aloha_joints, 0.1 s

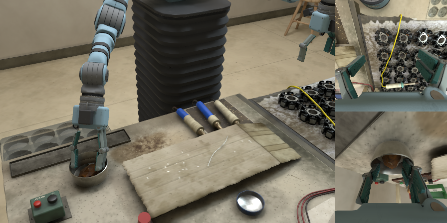R joints 45 32 30 17 -45 9, 549 -561 46, 49 -33 -81, 56 83 0, 57. L joints 66 0 44 0 -111 0, 553 212 186, 0 0 -100, 0 100 0, 120. Torso joints 343. Camera 1188 -651 627, -73 37 -57, 45 89 0
[1.159, -0.001, 0.770, -0.001, -1.930, 0.000, 1.00, 0.789, 0.561, 0.531, 0.299, -0.791, 0.155, 0.47, 0.343]

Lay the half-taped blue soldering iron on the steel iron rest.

[1.159, -0.001, 0.771, 0.000, -1.931, 0.000, 1.00, 0.775, 0.567, 0.577, 0.300, -0.824, 0.167, 0.47, 0.343]
